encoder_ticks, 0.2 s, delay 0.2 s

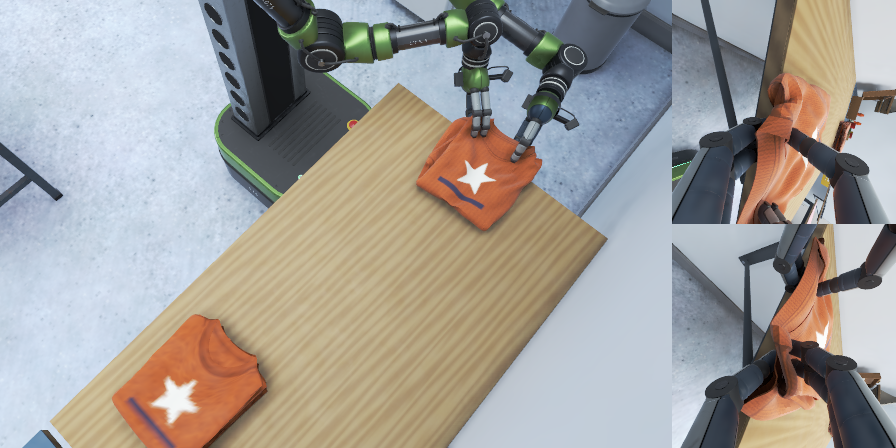R joints -46 24 78 -18 -100 83, 570 61 20, 64 -55 -53, 40 -34 85, 2, tips 0 -10 147, 12 9 148, -12 10 148. L joints 6 30 52 96 -85 81, 677 60 25, 17 -80 -57, 12 -56 82, 4, tips 0 9 143, 12 -12 145, -12 -11 145. Torso joints 529. Base. Camera 748 -635 1102, -23 26 -94, 74 67 1
1529,2325,2931,1838,910,2990,2,0,-10,147,12,9,148,-12,10,148,2116,2385,2639,3139,1082,2968,4,0,9,143,12,-12,145,-12,-11,145,529,0,0,2048

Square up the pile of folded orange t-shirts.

1544,2308,3017,1874,882,2975,0,0,10,137,12,-8,141,-12,-6,141,2104,2362,2758,3078,1103,3056,0,0,-1,138,12,-3,142,-12,-4,142,529,0,0,2048
